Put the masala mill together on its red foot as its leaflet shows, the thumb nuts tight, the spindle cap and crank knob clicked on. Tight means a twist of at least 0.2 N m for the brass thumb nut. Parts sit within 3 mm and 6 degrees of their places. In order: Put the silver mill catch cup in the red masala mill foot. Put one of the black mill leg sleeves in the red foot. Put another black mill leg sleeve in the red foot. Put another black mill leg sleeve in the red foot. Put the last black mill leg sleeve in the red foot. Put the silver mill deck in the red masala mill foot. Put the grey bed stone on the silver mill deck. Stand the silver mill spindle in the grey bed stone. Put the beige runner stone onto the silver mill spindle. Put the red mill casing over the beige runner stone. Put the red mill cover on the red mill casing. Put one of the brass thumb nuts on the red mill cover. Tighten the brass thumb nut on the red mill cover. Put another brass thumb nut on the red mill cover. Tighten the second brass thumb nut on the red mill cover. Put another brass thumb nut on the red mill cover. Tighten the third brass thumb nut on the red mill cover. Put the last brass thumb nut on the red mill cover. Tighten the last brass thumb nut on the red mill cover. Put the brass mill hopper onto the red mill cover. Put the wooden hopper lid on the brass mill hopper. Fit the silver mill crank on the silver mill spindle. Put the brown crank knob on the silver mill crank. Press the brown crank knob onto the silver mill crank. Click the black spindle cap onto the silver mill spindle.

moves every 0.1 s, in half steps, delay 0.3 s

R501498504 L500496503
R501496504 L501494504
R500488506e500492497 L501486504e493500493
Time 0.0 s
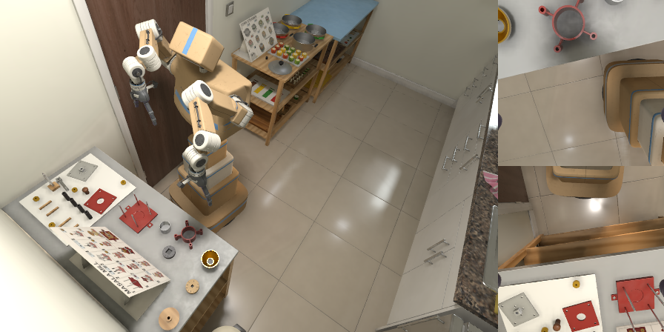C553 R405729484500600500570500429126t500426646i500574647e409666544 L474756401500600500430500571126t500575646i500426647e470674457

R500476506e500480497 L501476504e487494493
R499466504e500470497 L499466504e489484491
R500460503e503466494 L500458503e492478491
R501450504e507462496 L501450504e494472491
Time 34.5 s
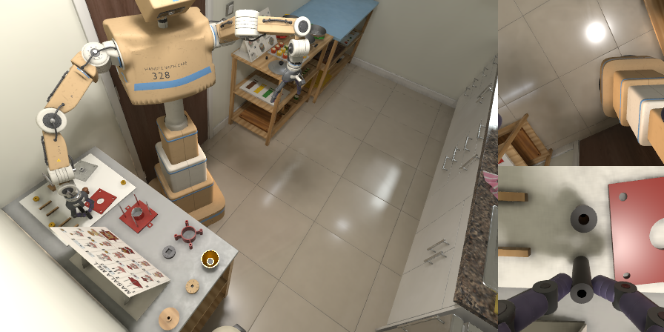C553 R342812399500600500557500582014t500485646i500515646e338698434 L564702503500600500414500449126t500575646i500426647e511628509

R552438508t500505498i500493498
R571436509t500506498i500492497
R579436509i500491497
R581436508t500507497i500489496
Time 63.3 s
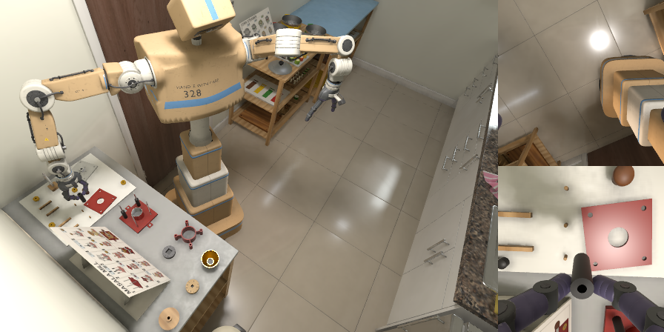C553 R343787407500600500557500582013t500485646i500515647e343666431 L601703478500600500414500450126t500575646i500426647e549629483

R595474474t500505498i500492497
R594474476t500506498i500491497
R594476476t500507497i500489496
R595480474t500506498i500491497
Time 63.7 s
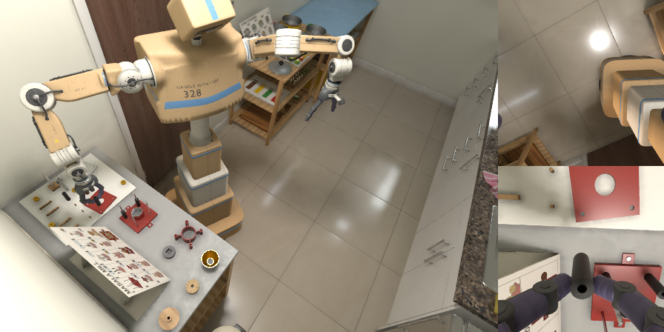C553 R363782400500600500557500582013t500485646i500515647e344669429 L601703478500600500414500450126t500575646i500426647e549629483

R592484477500500500500t500507497i500490496
R585488478i500488495
R570494482t500507498i500490496e549542464
R547502491t500506498i500491497e539520471
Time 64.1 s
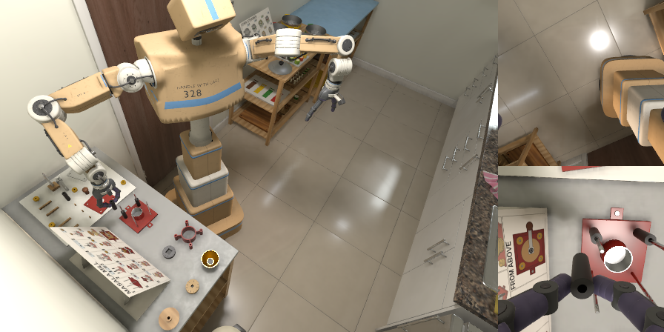C553 R384778394500600500557500582012t500486646i500515646e349681424 L601703478500600500414500450126t500575646i500426647e549629483

R527504496t500503499i500495498e524510482
R507504502e511504492
R499502504
hold
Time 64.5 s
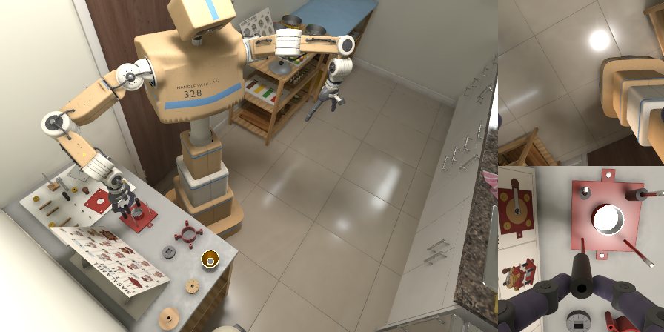C553 R399777389500600500557500582012t500486646i500514646e358689417 L601703478500600500414500450126t500575646i500426647e548628483

hold
hold
R503498503
R503502503
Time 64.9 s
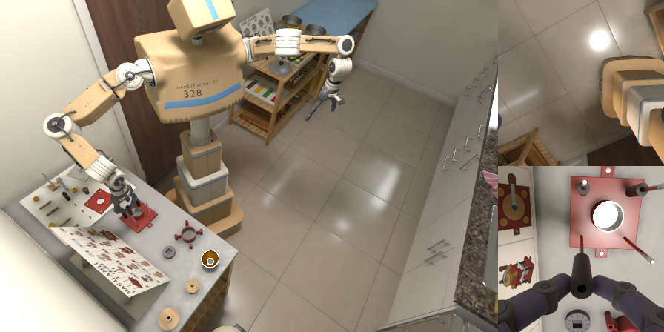C553 R400778389500600500557500582013t500485646i500515646e359690417 L601703478500600500414500450126t500575646i500426647e548628483

R501504501
R501504501e504494493
R501504504
R500504503
R500504503
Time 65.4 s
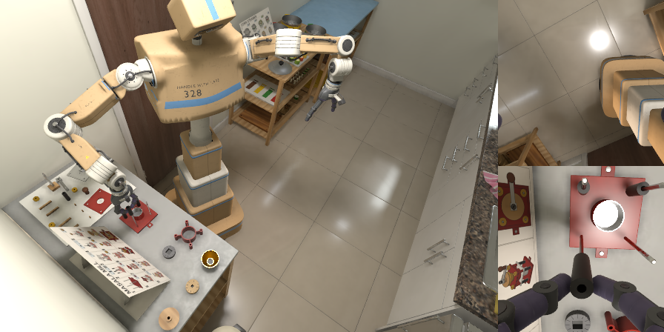C553 R400779389500600500557500582013t500485646i500515646e359690416 L601703478500600500414500450126t500575646i500426647e548628483

R500504503
R501504504
hold
hold
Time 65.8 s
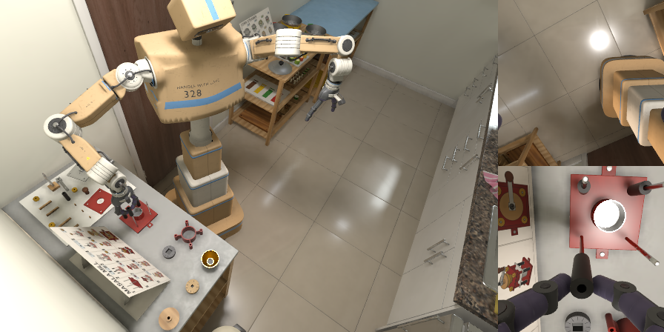C553 R400781389500600500557500582013t500485646i500515646e359690416 L601703478500600500414500450126t500575646i500426647e548629483

R500496503
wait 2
R500516503
R500538503
R501550504t500505498i500494498
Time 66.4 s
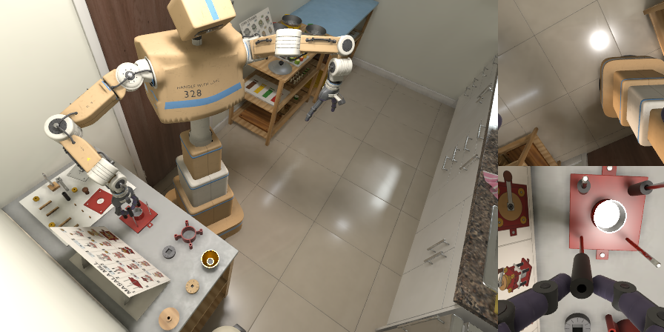C553 R400781389500600500557500582013t500485646i500515646e360690416 L601703478500600500414500450126t500575646i500426647e548629483

R501558504i500492498
R500560503t500506498i500491497
R500558503t500507497i500490496
R501560504t500508497i500488496
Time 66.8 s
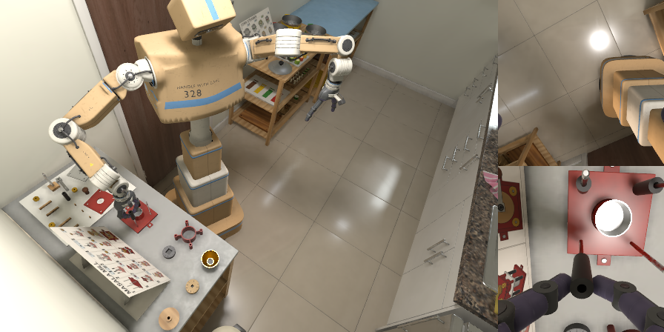C553 R400791389500600500557500582013t500486646i500515646e361694416 L601703478500600500414500450126t500575646i500426647e548629483

R500558503t500509497i500487495
R500548503
R500534503t500508497
R500516503
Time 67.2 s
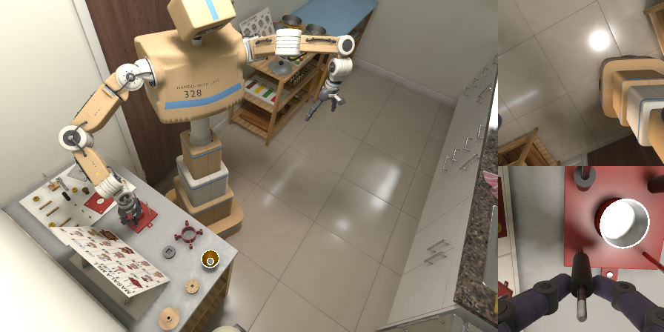C553 R400805389500600500557500582012t500486646i500514646e366701416 L601703478500600500414500450126t500575646i500426647e548629483

Rt500507497i500490496
Rt500504499i500494498
Rt500503499i500495499
R500498503i500495498
